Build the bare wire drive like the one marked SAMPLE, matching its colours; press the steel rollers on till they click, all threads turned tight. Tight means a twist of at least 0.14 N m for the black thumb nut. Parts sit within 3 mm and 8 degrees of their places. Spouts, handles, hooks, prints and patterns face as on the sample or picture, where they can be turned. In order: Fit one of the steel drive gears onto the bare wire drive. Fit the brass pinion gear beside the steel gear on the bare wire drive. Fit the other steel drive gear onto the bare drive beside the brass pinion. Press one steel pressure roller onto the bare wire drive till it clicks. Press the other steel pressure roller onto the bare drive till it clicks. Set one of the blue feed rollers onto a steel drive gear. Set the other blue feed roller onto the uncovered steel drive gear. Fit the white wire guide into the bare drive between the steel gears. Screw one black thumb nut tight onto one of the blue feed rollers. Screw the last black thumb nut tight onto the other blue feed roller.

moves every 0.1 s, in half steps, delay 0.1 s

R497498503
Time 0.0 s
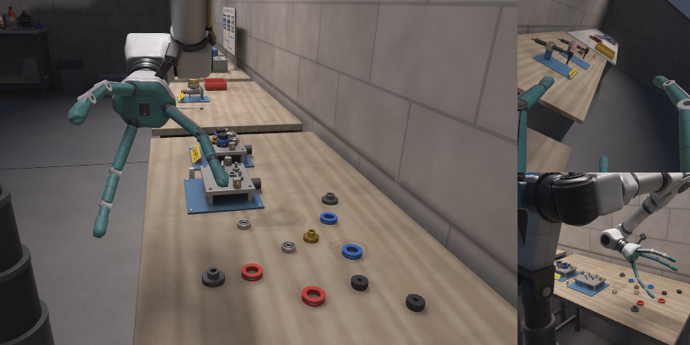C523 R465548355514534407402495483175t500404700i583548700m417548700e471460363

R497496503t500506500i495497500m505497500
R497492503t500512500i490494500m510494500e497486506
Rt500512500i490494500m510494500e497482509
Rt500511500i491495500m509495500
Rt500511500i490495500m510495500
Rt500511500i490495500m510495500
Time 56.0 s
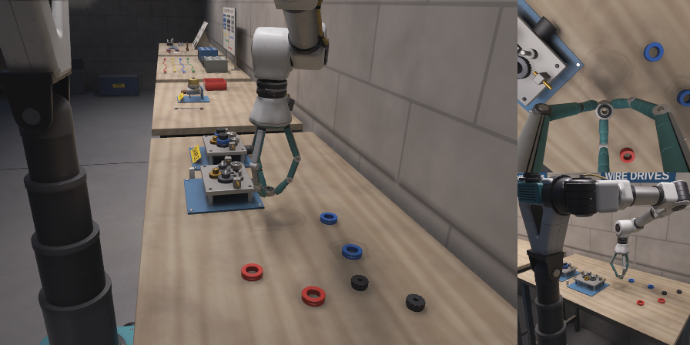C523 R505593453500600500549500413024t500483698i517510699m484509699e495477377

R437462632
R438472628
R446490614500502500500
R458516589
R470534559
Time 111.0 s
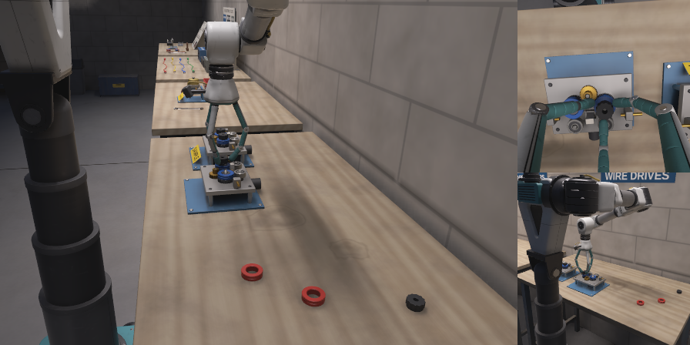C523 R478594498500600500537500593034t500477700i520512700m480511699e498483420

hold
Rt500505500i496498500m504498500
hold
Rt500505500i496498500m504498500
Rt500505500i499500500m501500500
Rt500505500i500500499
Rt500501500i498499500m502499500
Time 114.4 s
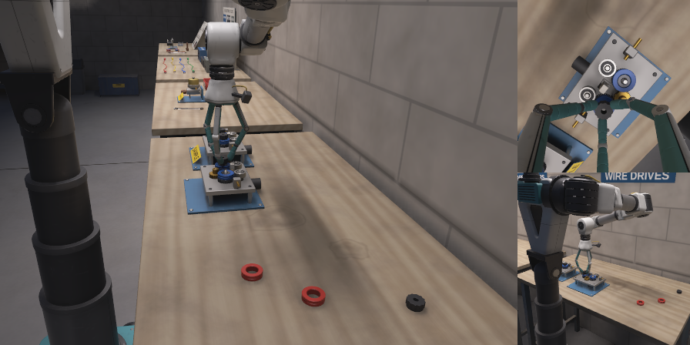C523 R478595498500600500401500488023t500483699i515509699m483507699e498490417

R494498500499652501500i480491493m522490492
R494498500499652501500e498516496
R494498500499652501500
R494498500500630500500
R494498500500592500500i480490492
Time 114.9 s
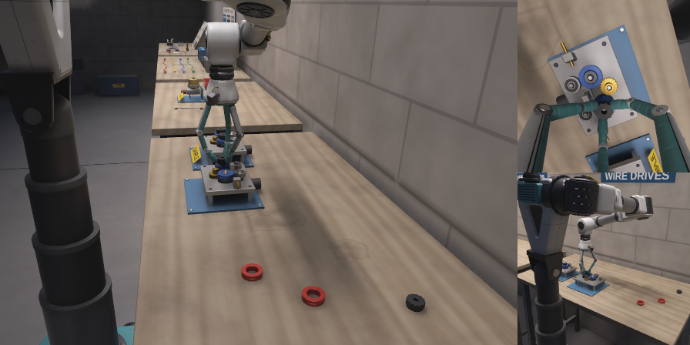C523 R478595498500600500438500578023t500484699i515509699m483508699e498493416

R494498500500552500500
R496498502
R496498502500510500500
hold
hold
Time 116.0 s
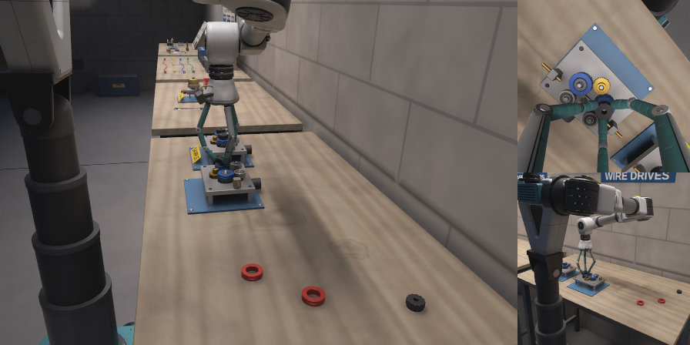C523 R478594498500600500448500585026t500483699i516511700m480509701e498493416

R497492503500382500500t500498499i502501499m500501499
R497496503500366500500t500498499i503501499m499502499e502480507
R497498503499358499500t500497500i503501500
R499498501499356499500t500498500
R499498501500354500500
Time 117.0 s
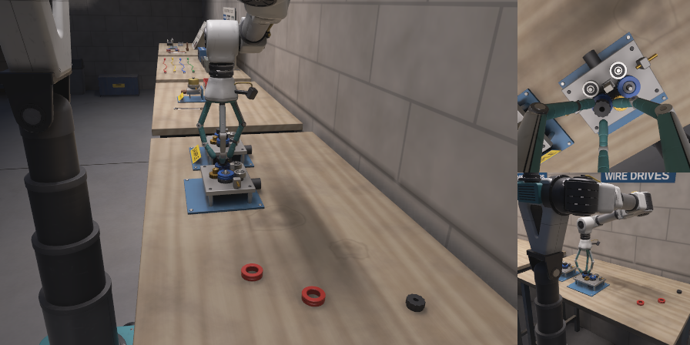C523 R478593498500600500435500424034t500477699i520512699m479511699e498488418

R499498501500356500500
R499498501500356500500
R497500500500354500500
R499500501500354500500
R499498501500354500500
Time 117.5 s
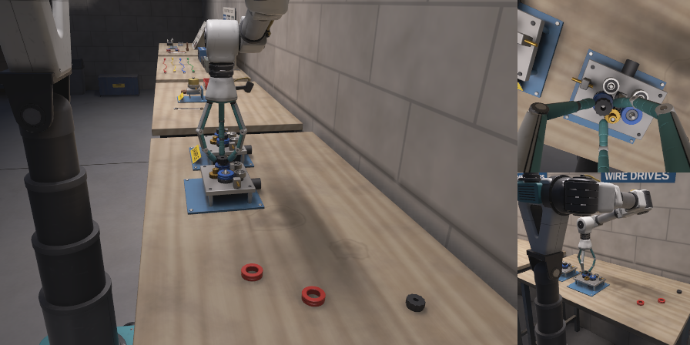C523 R478593498500600500518500402034t500477700i520512699m480511699e498486419

R499498501500354500500e501488499
R499498501500354500500
R497498503500354500500
R496498502500356500500
R496498502500356500500
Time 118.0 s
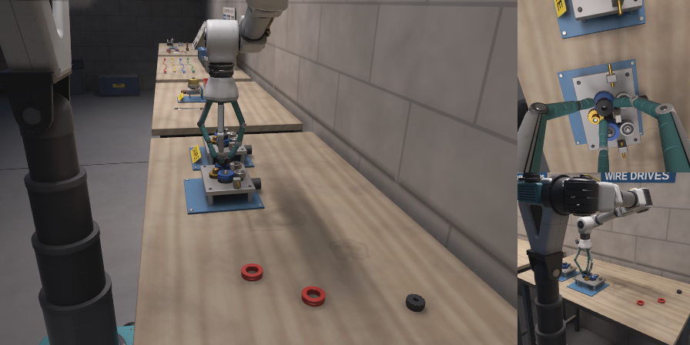C523 R478593498500600500596500472034t500477700i520512699m480511699e498484420

R497498500500354500500
R499498501500354500500
R499498501500354500500e500490503
R499500501500354500500
R497502503500370500500
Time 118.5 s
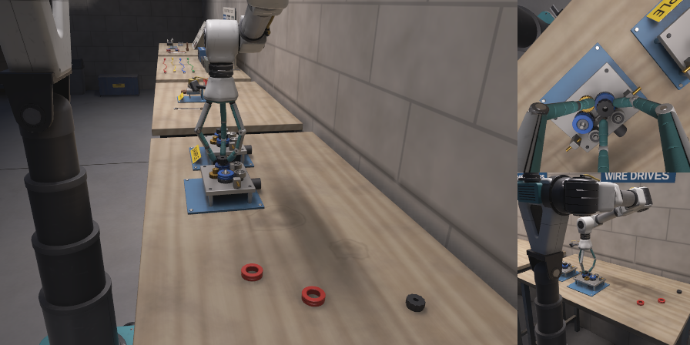C523 R478593498500600500576500565034t500477700i520512699m480511699e498483420

R497506503500398500500
R499508501500432500500
hold
hold
R497500500500494500500
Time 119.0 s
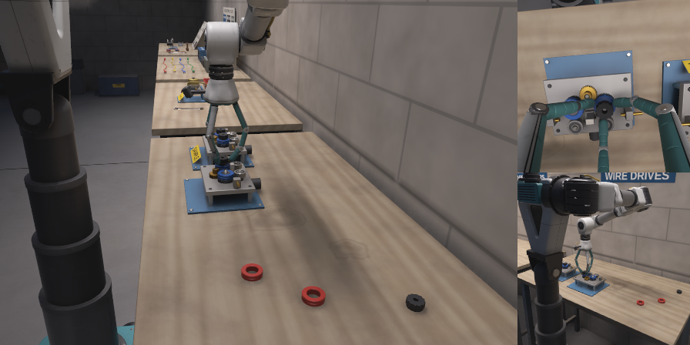C523 R478595498500600500538500593034t500477700i520512699m480511699e498483421

hold
hold
hold
Rt500505500i496497500m504498500
hold
Rt500505500i496498500m504498500
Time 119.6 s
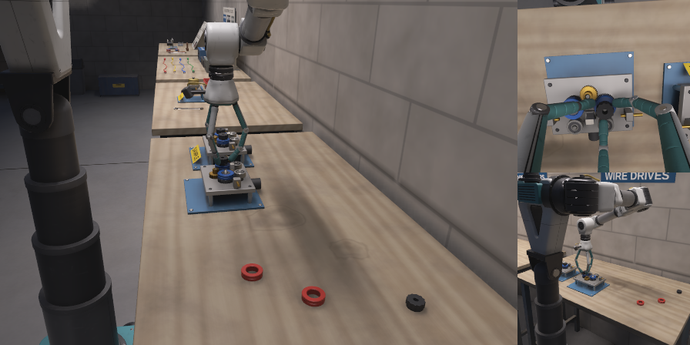C523 R478595498500600501537500593028t500481700i518510700m481510700e498483420

Rt500505500i499500500m500501500
Rt500505500
Rt500503499i496498499m504498499
Rt500507497i488493496m513492496
Rt500508496i487492495m514491495
R497498503499524499500t500510497i485492495m515492495
R497498503499568499500t500511497i484492495m516493495
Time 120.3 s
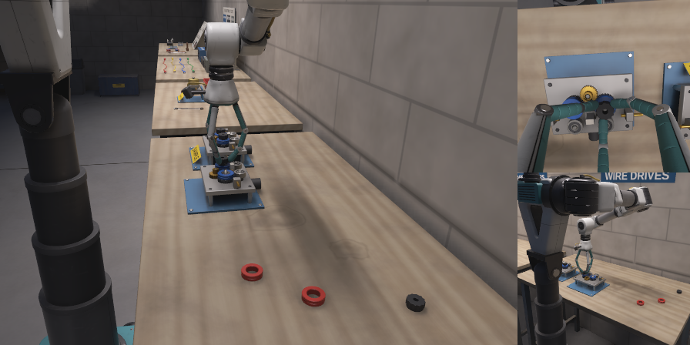C523 R478595498500600500539500592023t500484699i517509699m483509699e498483420

R497498503500610500500
R497498503500636500500i484493495m515491495
R499498501500648500500i483495495m514490495e500506497
R499498501500652500500
R499498501500652500500t500511496i480495494m514489495
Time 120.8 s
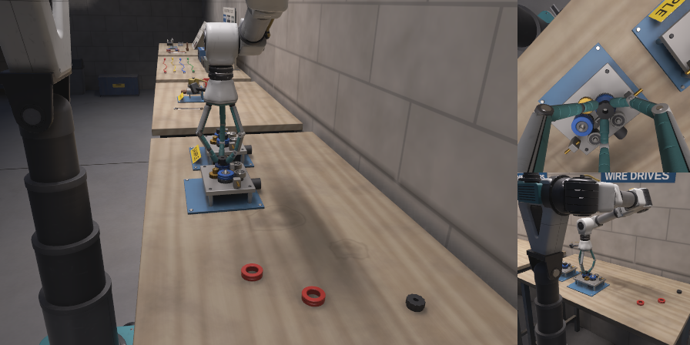C523 R477595498500600500595500530023t500484699i518507700m484510699e498484420

R500498500500652500500t500513496i478494493m516488494
R500498500500652500500t500515495i476493492m518488493
R500498500500652500500t500516494i475492491m519488492e500506497
R500498497499652499500i476491491
R500498497499652499500
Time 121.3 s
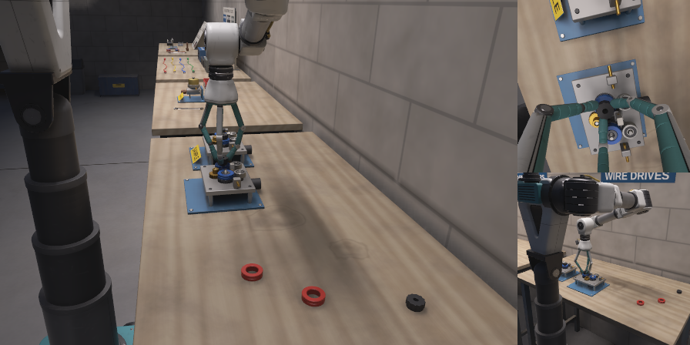C523 R477595499500600501575501433022t500485699i517509699m484508699e498486420

R498498496497652500500
R498498496499654501500
R498498496500654500500
R497498494500654500500i476492491m520491492e500512492
R497498494500652500500
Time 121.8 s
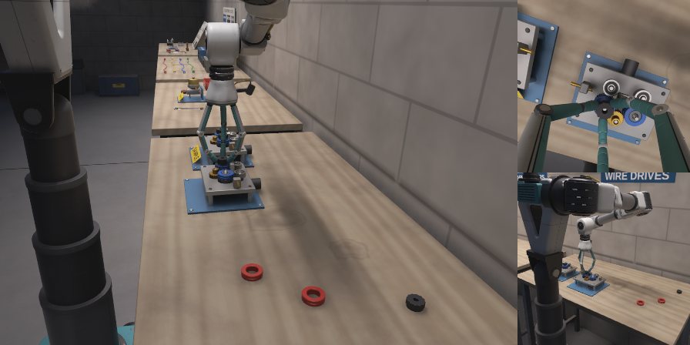C523 R478595499500600501490501401023t500484699i517508699m483508699e498488419

R494498495499652501500
R494498495499652501500
R493498496499652501500e499512499
R493498496499652501500
R493498496499652501500
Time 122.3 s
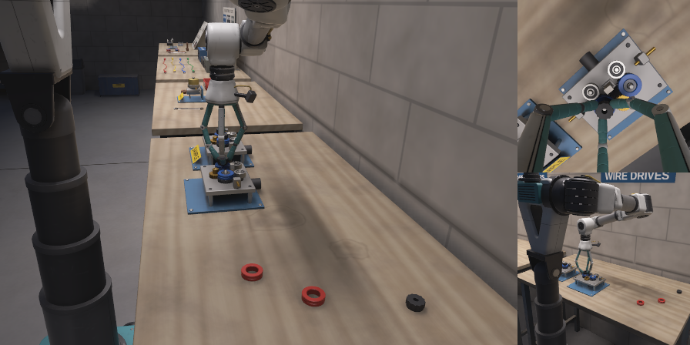C523 R478595499500600501405500468023t500484699i516508699m483508699e498491417

R491498497499652501500
R491498497499652501500i478491492m522492492
R492498500500652500500
R492498500500652500500e497518497
R493498502500630500500
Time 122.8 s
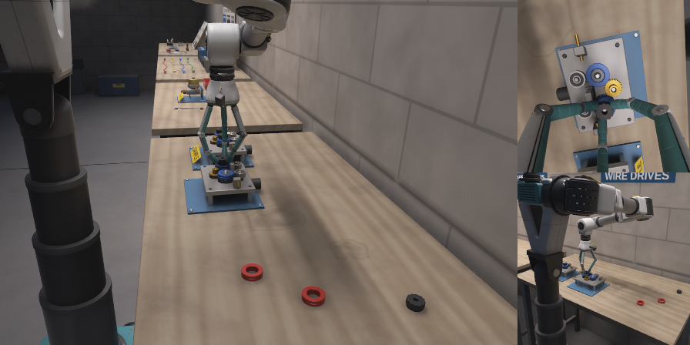C523 R478595498500600500418500558023t500484699i515509699m482508699e498493416

R493498502499590501500t500515495i479490492m523493492
R493498502499552501500
hold
hold
R494498503500502500500
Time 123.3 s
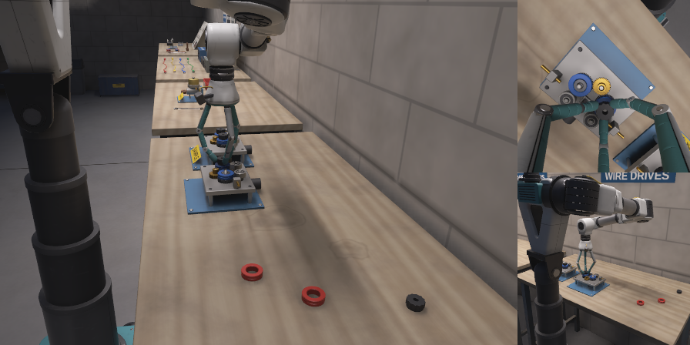C523 R478595498500600500458500591023t500485698i516508699m483510699e497495416

hold
hold
R494492503500484500500t500507498i488496497m511495497
R494488503500462500500t500501500i499500500m500500501
R494488503500426500500t500499500i501500500m499501500
R494490503500394500500t500499499i501500499m499501499
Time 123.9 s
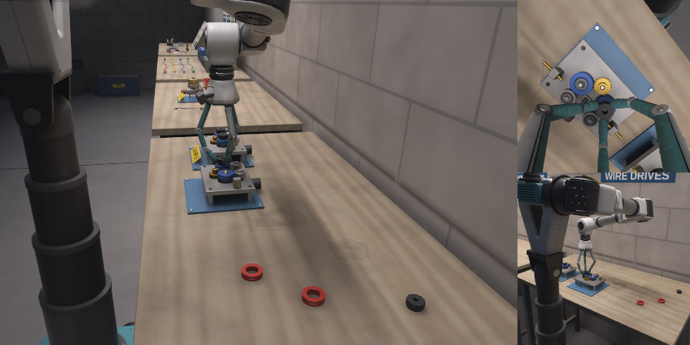C523 R478594498500600500443500582026t500483699i517509700m481510700e497495416

R496492502500372500500t500499499i502501499m500502499
R497496503500360500500t500499500i503502500m498502500e503478506
R499498501500356500500t500498500
R497498503500354500500m499500500
R499500501500354500500m501499500
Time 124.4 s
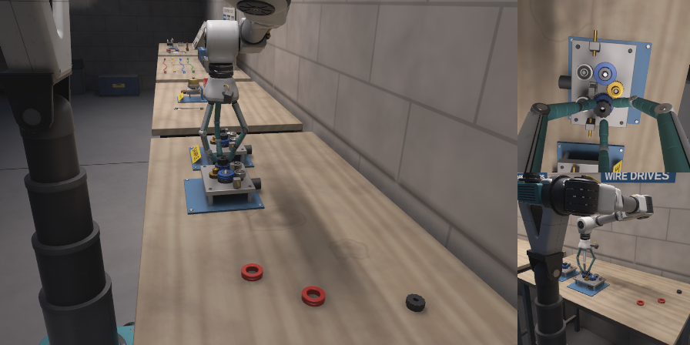C523 R478593498500600500400500504032t500479699i520510699m479512699e498491417

R499498501500356500500
R497498500500356500500
R496498502500354500500
R496500502500354500500t500501500e501484501
R499500501500354500500
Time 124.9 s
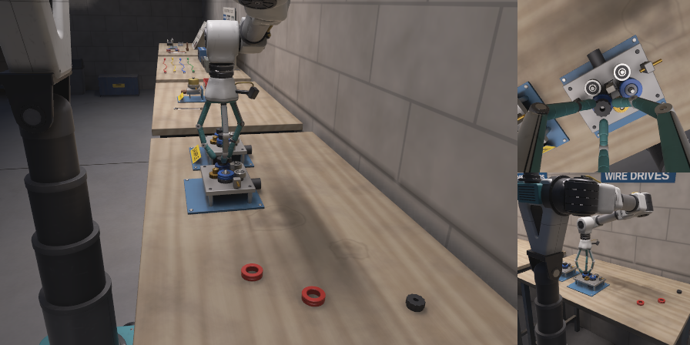C523 R478593498500600500442500418031t500479699i520510699m480511699e498489418

R499498501500354500500
R497498500500354500500
R497498500500354500500t500502500
R497500500500354500500
R499500501500356500500
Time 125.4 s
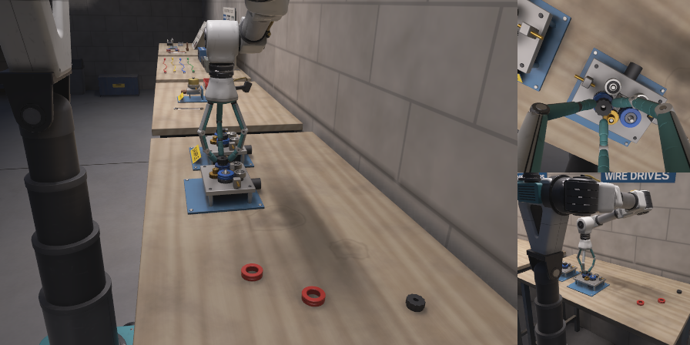C523 R478593498500600500538500407031t500480699i520510699m480511699e498486419

R499498501500356500500
R499498501500354500500e500488506
R499498501500354500500t500501499
R499498501500354500500
R496498502500354500500t500499500
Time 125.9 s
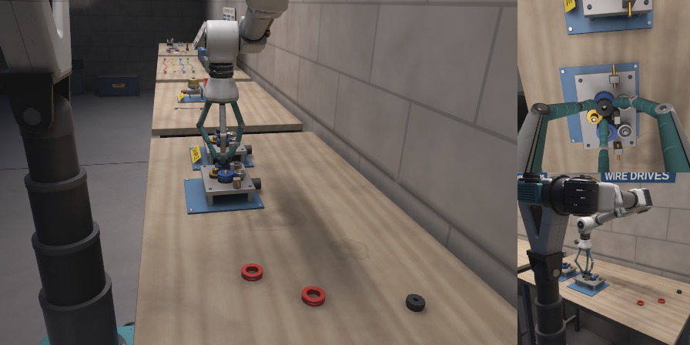C523 R478593498500600500598500481030t500481698i520511699m480511699e498484420

R497498500500354500500
R496498502500354500500t500497501
R499498501500356500500m499500500
R497500503500360500500i500501500
R499504501500384500500t500498500
